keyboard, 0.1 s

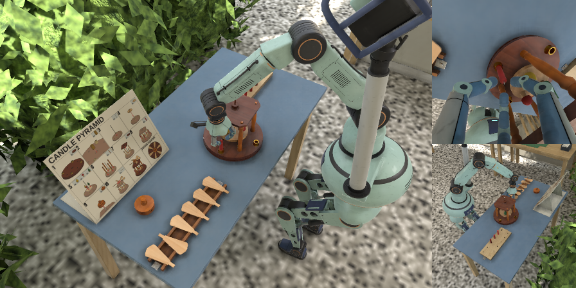R 29 1071 949, 13 96 23, 47 -26 84, 28, tips 0 -22 146, 19 11 146, -19 11 146. Base. Camera 1186, 1 76 65, 100 -1 0

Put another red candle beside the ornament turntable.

> d1 r24 s2 x1
